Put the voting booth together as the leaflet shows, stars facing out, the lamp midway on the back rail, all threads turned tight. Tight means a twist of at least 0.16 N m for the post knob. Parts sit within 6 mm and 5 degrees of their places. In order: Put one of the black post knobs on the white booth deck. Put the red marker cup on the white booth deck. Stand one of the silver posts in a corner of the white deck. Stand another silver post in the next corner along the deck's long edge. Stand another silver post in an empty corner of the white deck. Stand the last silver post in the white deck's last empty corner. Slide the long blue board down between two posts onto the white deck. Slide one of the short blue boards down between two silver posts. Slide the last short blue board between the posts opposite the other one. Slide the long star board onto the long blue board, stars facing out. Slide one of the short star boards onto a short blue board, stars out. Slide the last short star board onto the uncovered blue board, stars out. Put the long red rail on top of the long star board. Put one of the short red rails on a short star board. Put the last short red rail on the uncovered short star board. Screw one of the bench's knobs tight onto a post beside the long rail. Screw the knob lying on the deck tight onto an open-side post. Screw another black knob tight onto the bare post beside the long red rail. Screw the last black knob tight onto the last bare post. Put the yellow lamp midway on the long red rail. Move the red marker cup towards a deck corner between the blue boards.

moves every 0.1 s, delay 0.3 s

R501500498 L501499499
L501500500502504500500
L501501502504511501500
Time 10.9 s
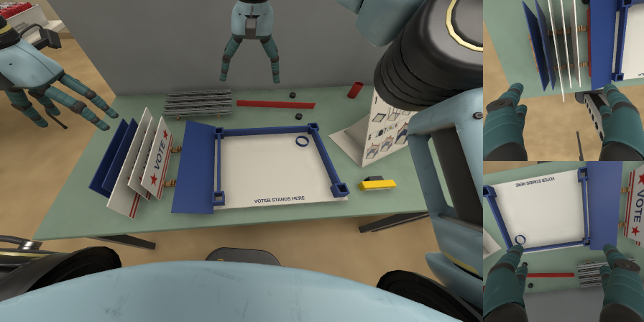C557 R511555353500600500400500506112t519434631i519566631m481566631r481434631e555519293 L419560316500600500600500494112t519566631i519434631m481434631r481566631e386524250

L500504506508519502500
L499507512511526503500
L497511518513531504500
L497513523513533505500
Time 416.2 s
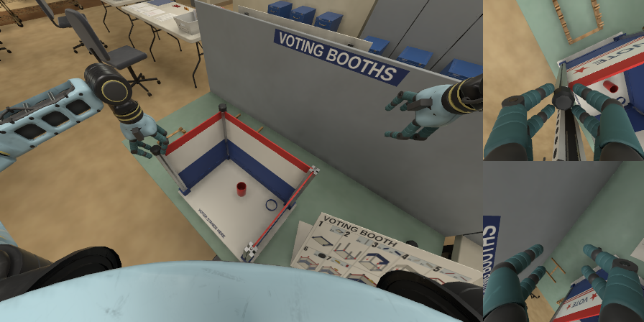C556 R612578335510585552495552415056t519463631i519536631m481536631r481464631e634550238 L435606332500600500592500538025t519521631i519479631m481479631r481521631e387557272

Lt500495500i500505500m500505500r500496500
L500499499500501500500
Lt500495500i500505500m500505500r500496500
L500500499500501500500t500495500i500505500m500505500r500496500
L500500499500501500500t500495500i500505500m500505500r500496500
L500500498500502500500t500499500i500505500m500505500r500496501
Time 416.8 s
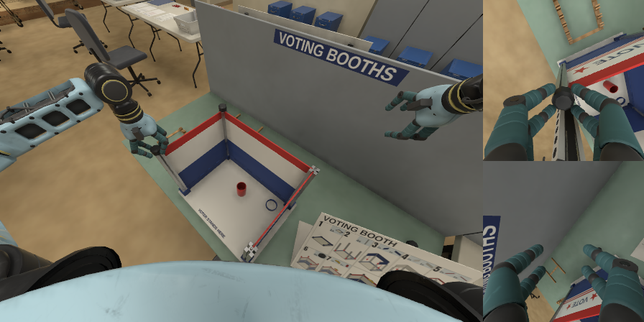C556 R612578335510585552495552415056t519463631i519536631m481536631r481464631e634550238 L435606332500600500592500538019t519517631i519482631m481482631r481519631e387557273

Lt500498499i500502499m500502499r500499500
Lt500494497i500509496m500509496r500492497
L499500499500512500500t500488495i500515493m500515493r500485493
L499500499500531500500t500486494i500519491m500519491r500481491
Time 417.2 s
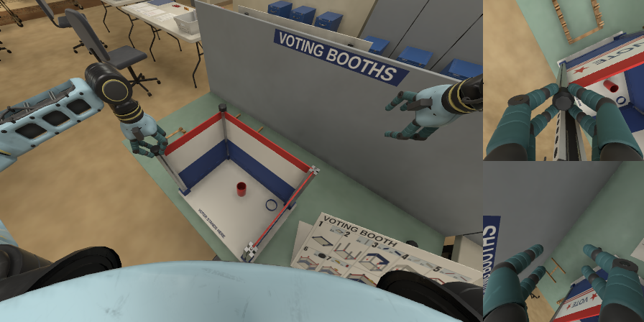C556 R612578335510585552495552415056t519463631i519536631m481536631r481464631e634550238 L435606332500600500593500537012t519514632i519486632m481485632r481516631e387557273

L499499499500550500500t500488495
L500499499500562500500
L500498498500567500500
L500499498500570500500t499490496
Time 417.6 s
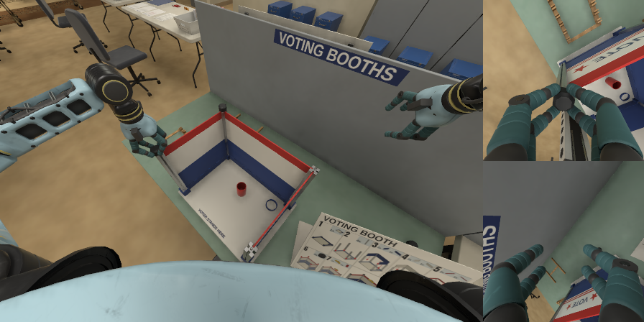C556 R612578335510585552495552415056t519463631i519536631m481536631r481464631e634550238 L435606332500600500597500526007t519511630i519488630m481488630r481513630e387557272

L500499498500571500500e501497502
L500499499500571500500
L500499499499571500500
L500499499499570500500
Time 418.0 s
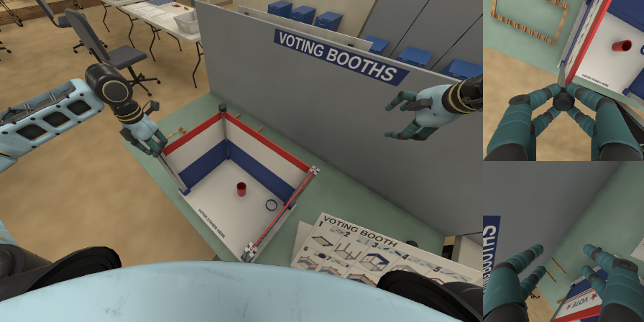C556 R612578335510585552495552415056t519463631i519536631m481536631r481464631e634550238 L435606332499600500590501457006t519510630i519488630m481489630r481513630e387558272

L500499499499571500500
L500499499500571500500
L500499499500571500500
L500499499499571500500
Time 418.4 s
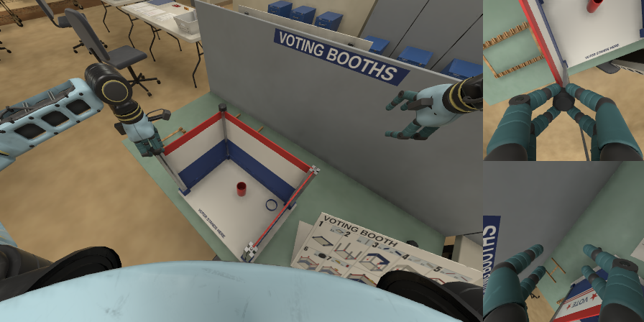C556 R612578335510585552495552415056t519463631i519536631m481536631r481464631e634550238 L435606332499600500542501409006t519510630i519488630m481489630r481513630e387557272

L500499499499565500500e500497501
L500499499499555500500
L500499499500545500500
L499499498500539500500
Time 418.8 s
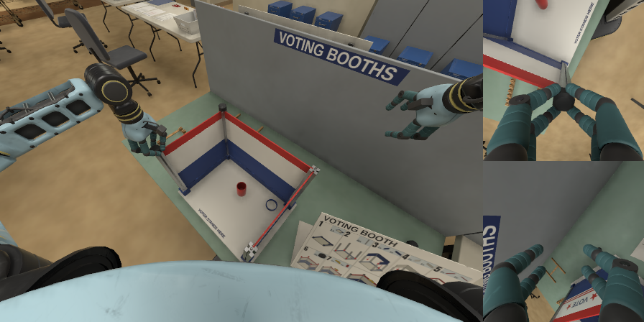C556 R612578335510585552495552415056t519463631i519536631m481536631r481464631e634550238 L435606332499600501465500406006t519510630i519488630m481489630r481513630e387557272

L499499498500536500500
L500499498500536500500
L500499499500536500500
L500499499500536500500
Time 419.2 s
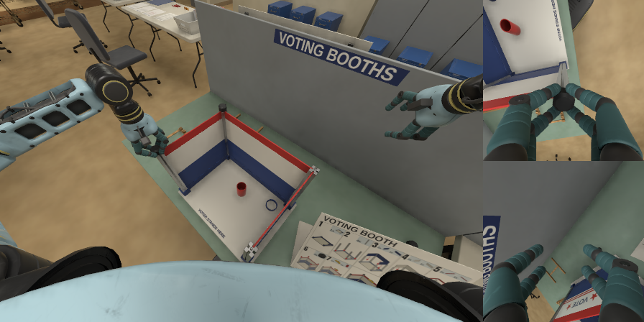C556 R612578335510585552495552415056t519463631i519536631m481536631r481464631e634550238 L435606332500600500415500447006t519510630i519488630m481489630r481513630e387557272

L500499499500536500500
L500499499500536500500
L500499499500536500500
L500499499500536500500
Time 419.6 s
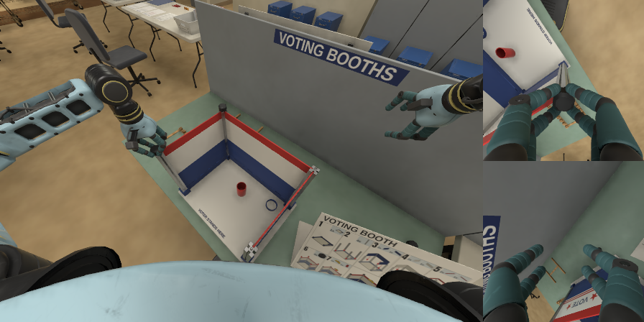C556 R612578335510585552495552415056t519463631i519536631m481536631r481464631e634550238 L435606332500600500401500485006t519510630i519488630m481489630r481513630e387557272

L500499498500535500500
L500499498500535500500
L500499498500536500500
L500499499500536500500
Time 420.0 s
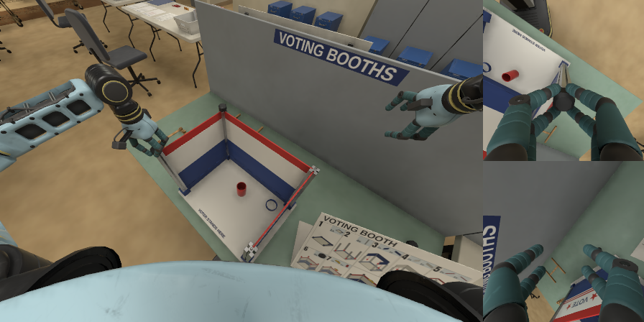C556 R612578335510585552495552415056t519463631i519536631m481536631r481464631e634550238 L435606332500600500403500525006t519510630i519488630m481489630r481513630e387557272

L500499499500536500500e500497501
L499499499500536500500
L499499499500533500500
L500499499500497500500
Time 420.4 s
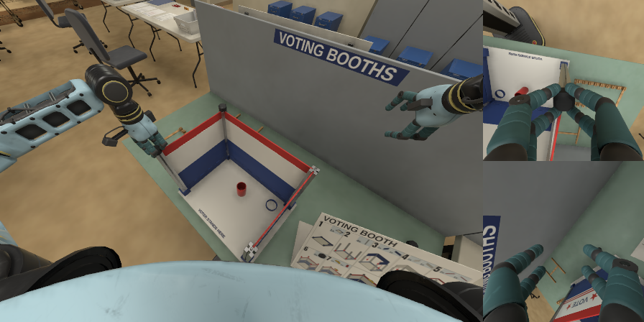C557 R612578335510585552495552415056t519463631i519536631m481536631r481464631e634550238 L435606332500600500420500560005t520509630i519488630m481491629r481512630e387557272

hold
L500499499
hold
hold
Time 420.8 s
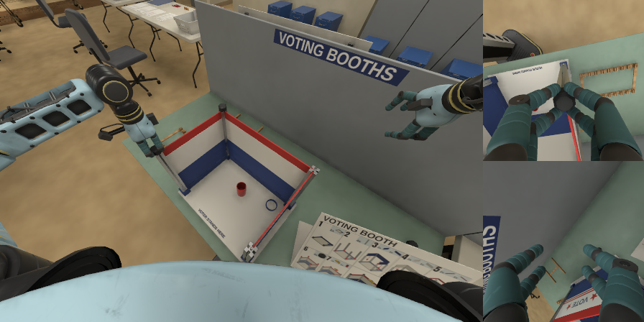C556 R612578335510585552495552415056t519463631i519536631m481536631r481464631e634550238 L435606332500600500442500581003t521508629i519488630m481493629r481512630e387557272

L500499498500506500500
L500499498500512500500
L500499499500512500500
hold
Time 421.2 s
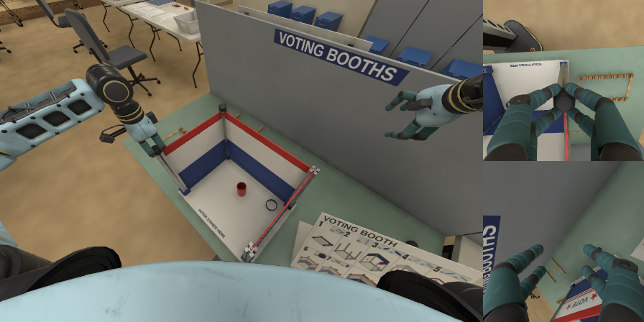C556 R612578335510585552495552415056t519463631i519536631m481536631r481464631e634550238 L435606332500600500431500572004t521509630i519489630m481492629r481511629e387557273

hold
hold
hold
L499499498500497500500
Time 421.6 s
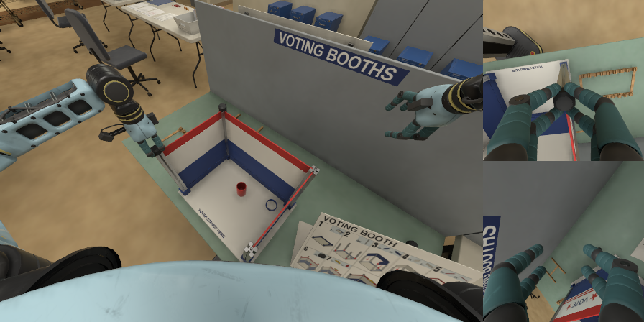C556 R612578335510585552495552415056t519463631i519536631m481536631r481464631e634550238 L435606332500600500439500579004t521508629i519488630m481492629r481511629e387557273

L499499498500494500500
L500499498500494500500
L500499499
hold
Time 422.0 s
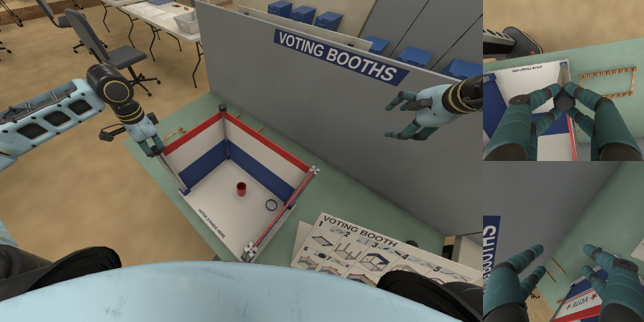C556 R612578335510585552495552415056t519463631i519536631m481536631r481464631e634550238 L435606332499600500438500578004t521508629i519488630m481493629r481511629e387557273

hold
Lt498491496i500517492
Lt498496498i500511495m500507497r500491496
Lt498505500i500499499m500495500r500502500
Lt498512502i500491501m500487502r500510502
Lt498513502i500489501m500486502r500511502
Lt498513501i500489501m500485502r500511501
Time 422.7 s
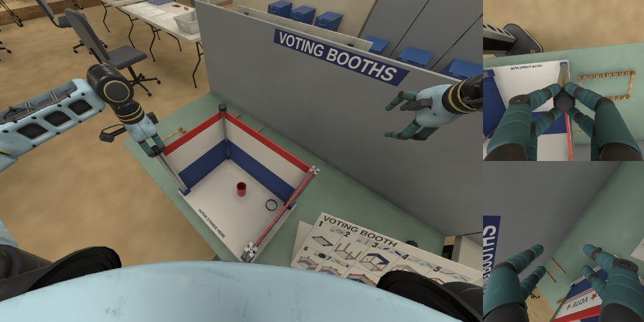C556 R612578335510585552495552415056t519463631i519536631m481536631r481464631e634550238 L435606332499600499435500576004t521509630i519488630m481492629r481511629e387557273

Lt498510501i500495501m500493501
Lt498507500m500498500r500503500
L499498499t499502500m500501500r500501500
L499487498t500497500r500498500
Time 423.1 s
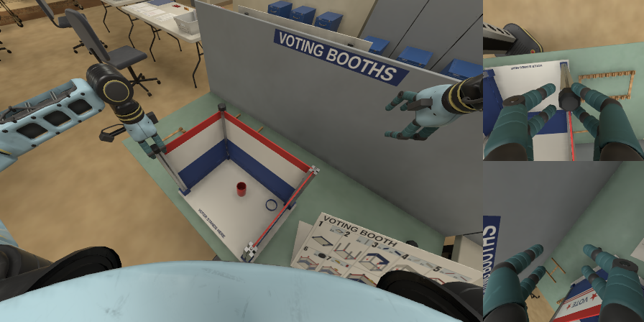C556 R612578335510585552495552415056t519463631i519536631m481536631r481464631e634550238 L435606332500600500435500576024t520520631i519479631m481479631r481522631e387557273

L499475498501499500500
L499464499503495500500
L497460501506489500500t500498500r500498500
L492462504509481499500r500499500
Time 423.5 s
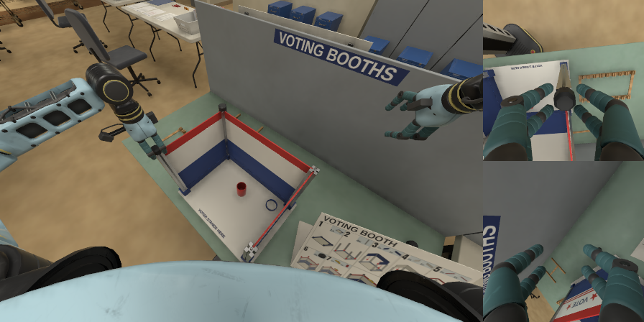C556 R612578335510585552495552415056t519463631i519536631m481536631r481464631e634550238 L435605332500600499435500576032t518526631i519478631m481477631r481525631e387557273

L486467507513474498500
L480473511515470497500
L476478513517468496500
L474480516517468495500
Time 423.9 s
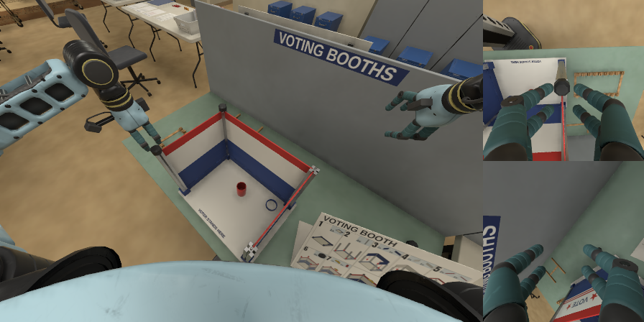C556 R612578335510585552495552415056t519463631i519536631m481536631r481464631e634550238 L434594332499600505428496569028t518522631i519478632m481478631r481522631e386554272

L472482517518468493500
L471482518518468492500
L471482519519469491500
L474483517518472490500
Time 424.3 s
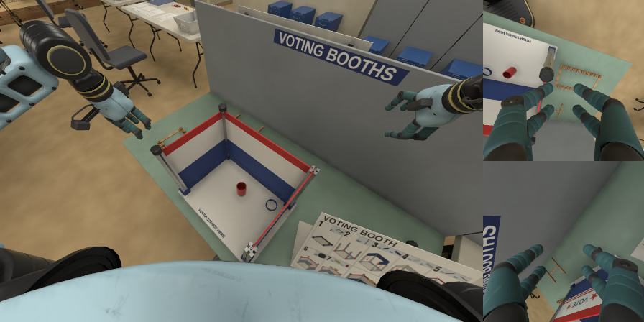C556 R612578335510585552495552415056t519463631i519536631m481536631r481464631e634550238 L427586337499598522408490539028t518522631i519478632m481478631r481522631e384552266

L477484515517476490500
L483487511514480491500
L488491507511485493500
L494495503507491496500
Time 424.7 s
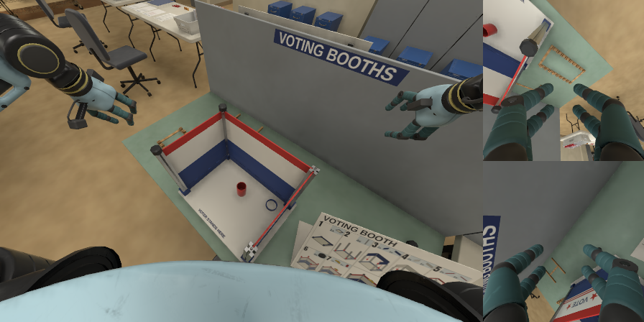C556 R612578335510585552495552415056t519463631i519536631m481536631r481464631e634550238 L418580344497592540400495504028t518522631i519478632m481478631r481522631e381551259

L497497500504495498500
L499499499
hold
hold
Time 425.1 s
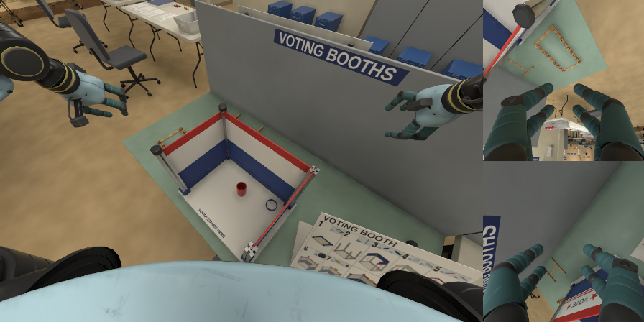C556 R612578335510585552495552415056t519463631i519536631m481536631r481464631e634550238 L414577347496586551401504486028t518522631i519478632m481478631r481522631e380550254

hold
hold
R496513500496495498500t499506500i500494500m500494500r500506500
R490530501492489495500t499512500i500488500m500488500r500512500
R483551503488483493500t500512500i500488500m500488500r500512500
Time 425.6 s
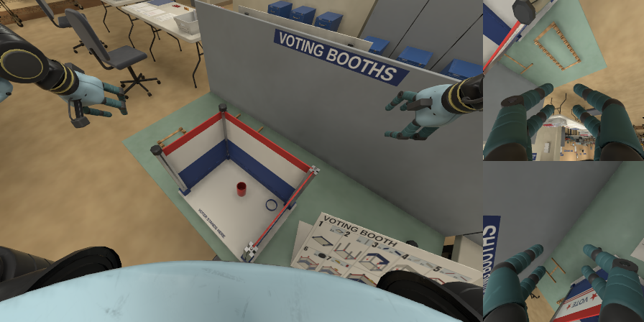C556 R612578335510585552495552415056t519463631i519536631m481536631r481464631e634550238 L413577347496585553402505483028t518522631i519478632m481478631r481522631e380550254

R477567505486480493500t500502500i500496500m500496500r500504500
R473577505485479493500t500507499i500489498m500489498r500511498
R471581505486479494500t500502499i500497499m500496499r500503499
R470582504486478495500t500509498i500489497m500488497r500511497
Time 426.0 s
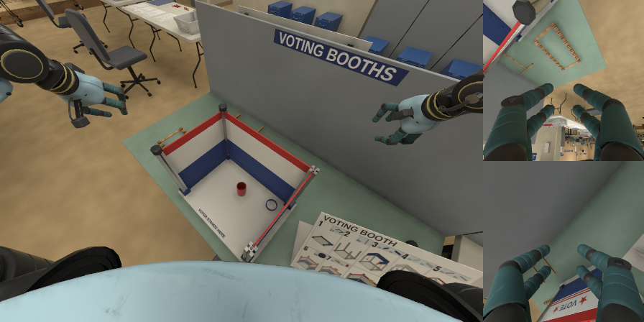C556 R608588336509589545508545411036t519474631i519526631m481526631r481474631e634550241 L413577347496585553402505483028t518522631i519478632m481478631r481522631e380550254

R469582503487478495500t500501500i500498500m500498500r500502500e488511542
R469582502487477496500t500505499i500492498m500491498r500509498e484514544
R468582502488476496500t500497502i500505502m500505502r500495502e480516546
R468582503488476497500t500497501
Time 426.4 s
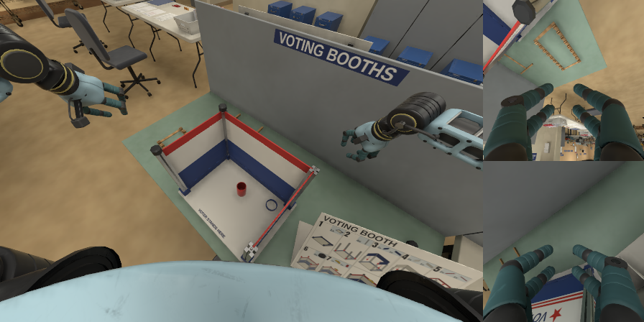C556 R599614338506595532532528410024t519479630i519519629m481519630r481481629e632552251 L414577347496585553402505483028t518522631i519478632m481478631r481522631e380550254

R469582503488475498500
R470582502488475499500
R471581502489474499500m500502500r500499500
R474577501490475500500
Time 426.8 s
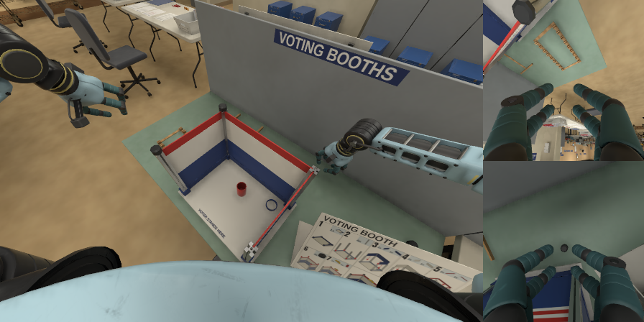C556 R589641339504598519555513418027t519478631i519521630m481520631r481479631e626557266 L414576347496585553402505483028t518522631i519478632m481478631r481522631e380550253

R478570501491478501500
R485558500494482501500
R491545500496487501500
R496528499498492501500
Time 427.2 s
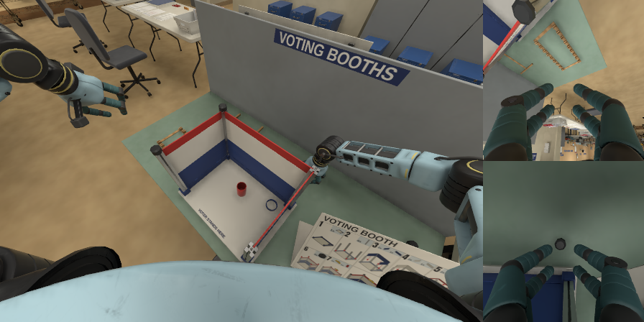C557 R581664339502600507574503433030t519477631i519523631m481523631r481477631e614568280 L414576347496585553402505483028t518522631i519478632m481478631r481522631e380550253

hold
hold
hold
L501499499
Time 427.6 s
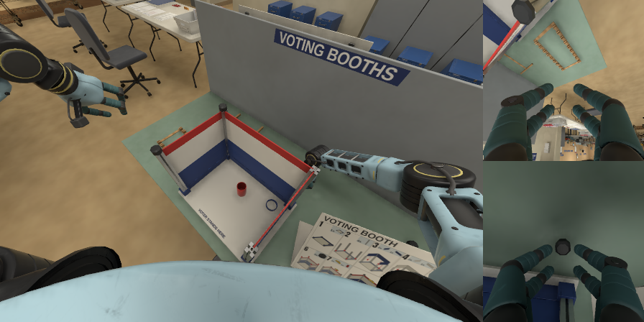C557 R577680339500600500585500447030t519477631i519523631m481523631r481477631e604578284 L414576347496585553402505483028t518522631i519478632m481478631r481522631e380550253

hold
R500501500500503500500
R501503500500508500500
R500506499500513500500
R501507499501517499500
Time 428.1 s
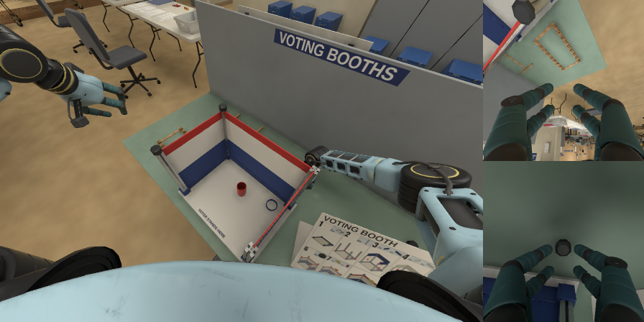C557 R577682339500600500585500448030t519477631i519523631m481523631r481477631e603579285 L414576347496585553402505483028t518522631i519478632m481478631r481522631e380550253

R500508499501518499500
R500508499501519500500
R500511499500516500500
R501517499500511500500
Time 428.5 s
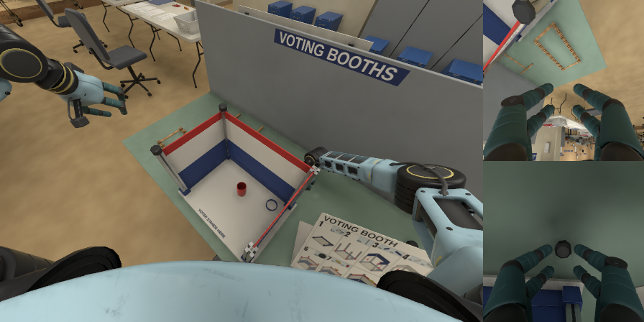C557 R577684339500600500577500436030t519477631i519523631m481523631r481477631e602580285 L414576347496585553402505483028t518522631i519478632m481478631r481522631e380550253

R501521499500506500500
R500520499
R500515499
R500508499
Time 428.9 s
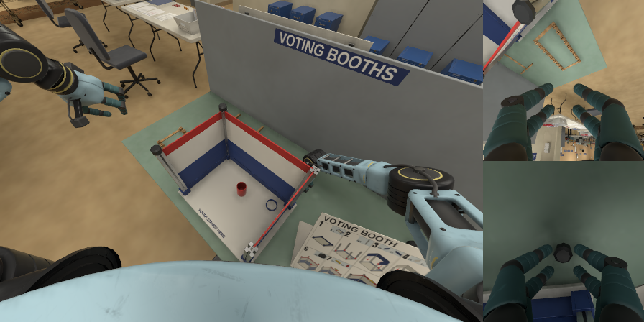C556 R577688340500600500565500424030t519477631i519523631m481523631r481477631e600583285 L414576347496585553402505483028t518522631i519478632m481478631r481522631e380550253

hold
hold
R501500499
hold
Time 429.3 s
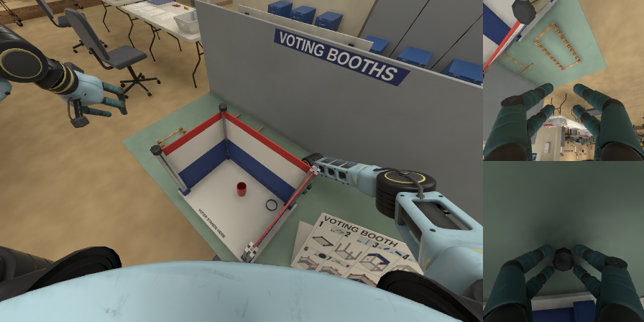C557 R577693339500600500564500423030t519477631i519523631m481523631r481477631e595587285 L414576347496585553402505483028t518522631i519478632m481478631r481522631e380550253

hold
Rt500505500i500495500m500495500r500505500
hold
Rm500495500
Rt500505500i500495500m500495500r500505500
Rt500505500i500495500m500495500r500505500
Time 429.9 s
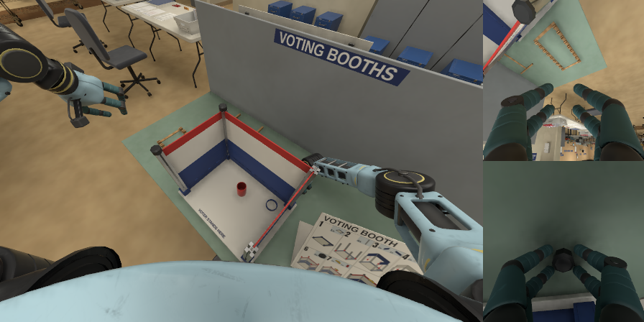C557 R577693340500600500564500423026t519479631i519521631m481521631r481479631e595587285 L414576347496585553402505483028t518522631i519478632m481478631r481522631e380550253

Rt500505500i500495500m500495500
Rt500505500i500495500m500495500r500505500
Rt500499500i500498500m500500499r500500499
Rt500504498i500493497m500492497r500507497
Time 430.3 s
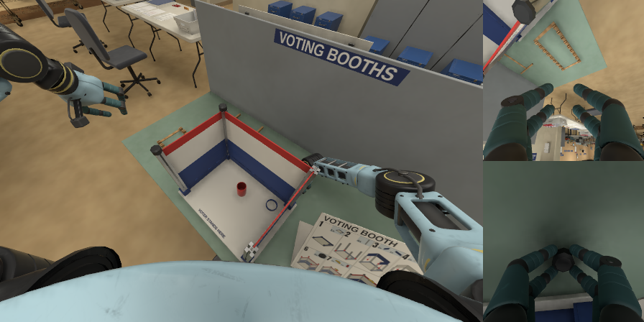C557 R577693340500600500564500423016t519484631i519516631m481516631r481484631e595587285 L414576347496585553402505483028t518522631i519478632m481478631r481522631e380550253

Rt500509496i500486494m500485494r500514494
Rt500513494i500481491m500480491r500520491
Rr500518492
R500497499t500510496
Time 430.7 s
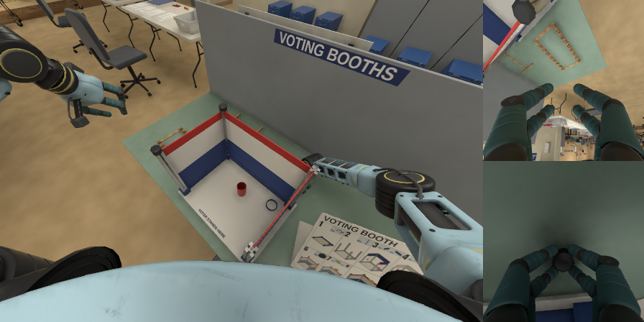C557 R577693340500600500564500423011t519486631i519513631m481514631r481486630e595587285 L414576347496585553402505483028t518522631i519478632m481478631r481522631e380550253

R500484499
R501467499
R502449499500495501500e530466500
R505437500500488501500
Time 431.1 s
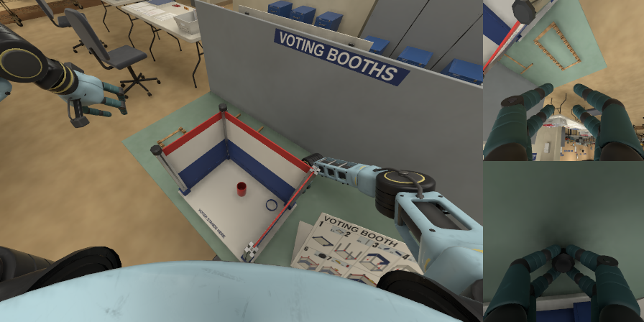C557 R577693340500600500564500423006t519489629i519511630m481511630r481488630e595587285 L414576347496585553402505483028t518522631i519478632m481478631r481522631e380550253

R510427502499478501500
R515420502498470501500
R517416501498464501500
R517414497498461502500
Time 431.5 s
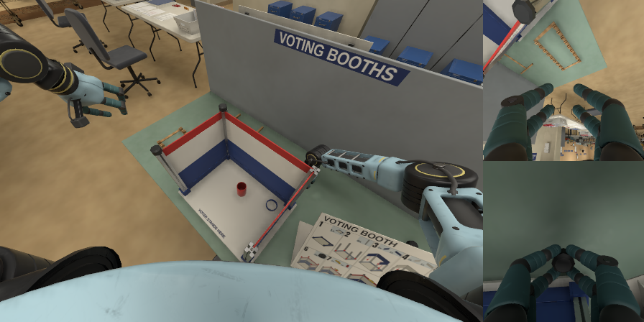C557 R578677340500600501570501428006t519489629i519511630m481511630r481488630e604578284 L414577347496585553402505483028t518522631i519478632m481478631r481522631e380550253

R514414490498460502500
R510414484499461502500
R505415477499462501500
R500416472499464501500e520469472 Le500500503
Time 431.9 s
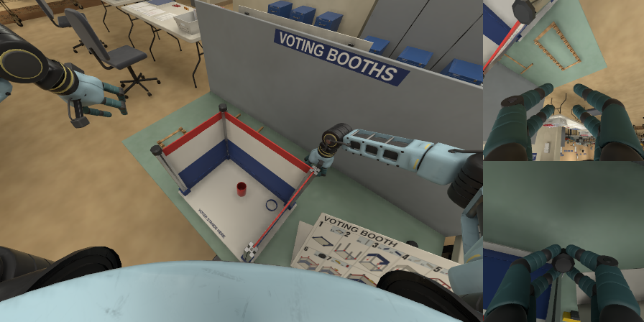C557 R583651340499600500591501459006t519489629i519511630m481511630r481488630e615564280 L414577347496585553402505483028t518522631i519478632m481478631r481522631e380550253

R495419466499466500500
R490421461499467500500
R485424457499469500500
R481427454499470499500
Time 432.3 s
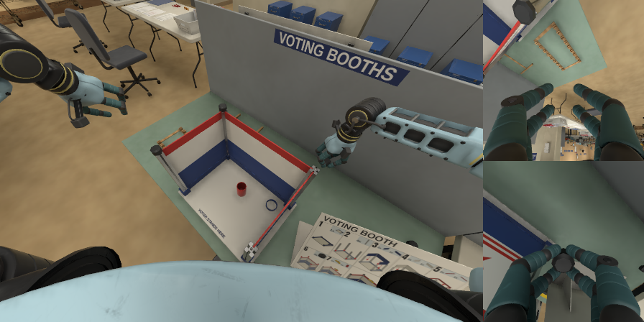C556 R584627335498600500600502495006t519489629i519511630m481511630r481488630e623554270 L414577347496585553402505483028t518522631i519478632m481478631r481522631e380550253

R476431451500471499500
R472438450500472499500
R471460459500474499500
R472485472499477499500
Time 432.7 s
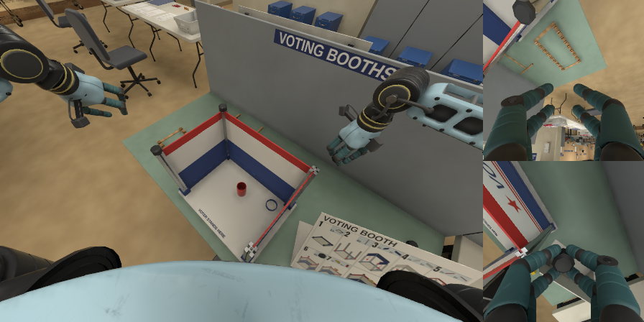C556 R580600321499600500594501533006t519489629i519511630m481511630r481488630e628547262 L414577347496585553402505483028t518522631i519478632m481478631r481522631e380550254

R478508488498484499500
R485520500e494500514
R492518503e496499509
R496511502500499501500
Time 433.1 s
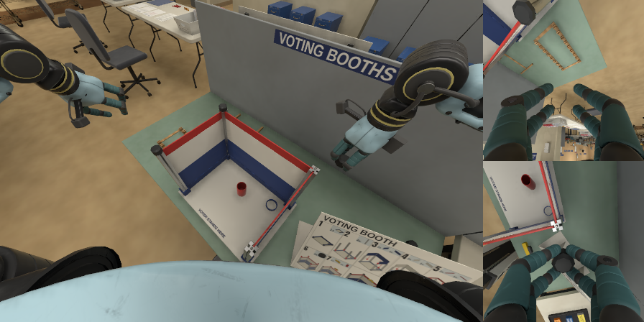C556 R572587309500600502583499556006t519489629i519511630m481511630r481488630e629544259 L414577347496585553402505483028t518522631i519478632m481478631r481522631e380550254

hold
R500500498t499508497i501484493m501484493r501517492
hold
hold
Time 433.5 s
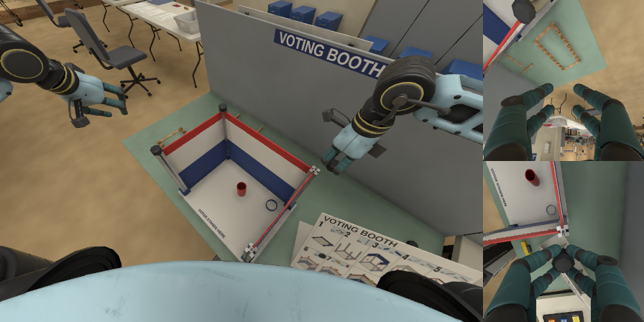C557 R568593309500600500579500562006t519489629i519511630m481511630r481488630e628543262 L414577347496585552402505483028t518522631i519478632m481478631r481522631e380550253

R495507507
R490514513
R487519516i501485493m501484493r501517492
R488519515
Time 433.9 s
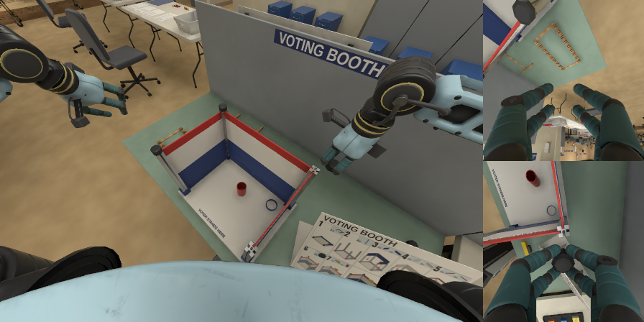C556 R568593309500600500579500562006t519489630i519511630m481511630r481488630e628543262 L414576347496585553402505483028t518522631i519478632m481478631r481522631e380550254

R492518510i501485493m501484493r501517492
R496515504i501485493m501484493r501518492
R499510500i501485493m501484493r501518492
R501505499i501485493m501484493r501518492
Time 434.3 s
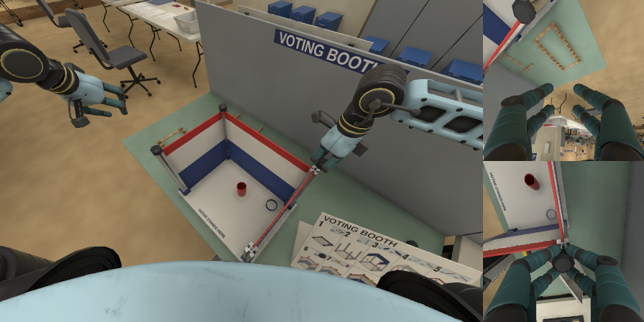C557 R564599314500600499579500562006t519489630i519511630m481511630r481488630e625544267 L414577347496585553402505483028t518522631i519478632m481478631r481522631e380550254

Ri501485493m501484493r501517492
Ri501485493m501484492r501517491
Ri501485493m501484492r501517491
Ri501485493m501484492r501517491
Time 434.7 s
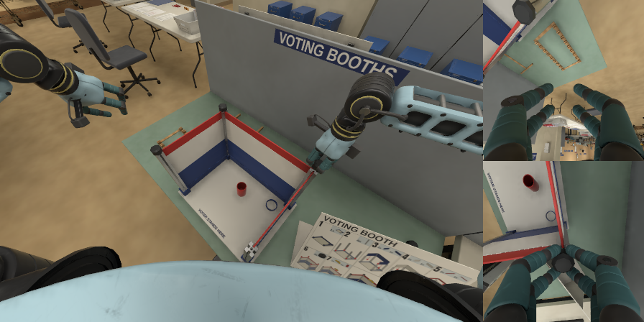C556 R563602315500600500579500562006t519489630i519511630m481511630r481488630e624545269 L414576347496585553402505483028t518522631i519478632m481478631r481522631e380550254

R500500498i501485493m501484492r501517492
Ri501485493m501484493r501517492
R500502498i501485493m501484493r501517492
R500504499i501485493m501484493r501517492
R500505499t499508497i501485493m501484492r501517492
R500506499i502485493m502484492r501517492
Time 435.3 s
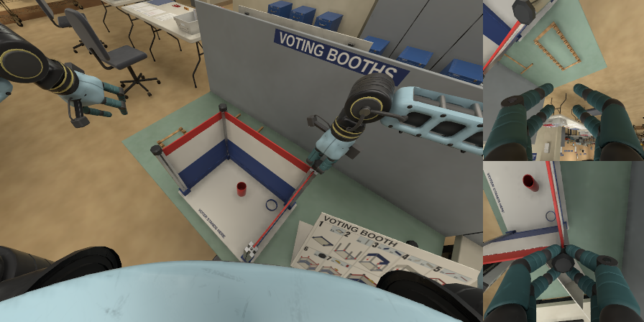C556 R563602315500600500579500562006t519489630i519511630m481511630r481488630e624545269 L414577347496585553402505483028t518522631i519478632m481478631r481522631e380550254

R500507499i502485493m502484492r502517492
R500507498i502485493m502484492r502517492
R501507499i502485493m502484492r502517492
Ri502485493m502484492r502517492
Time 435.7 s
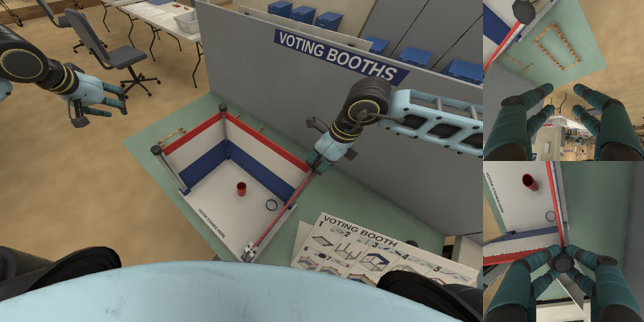C556 R563604315500600500579500562006t519489630i519511630m481511630r481488630e624546269 L414577347496585553402505483028t518522631i519478632m481478631r481522631e380550254

Ri502485493m502484493r502517492
Ri502485493m502485492r502517491
R500501498i502485493m502485492r502517491
Ri502485493m502485492r502517491
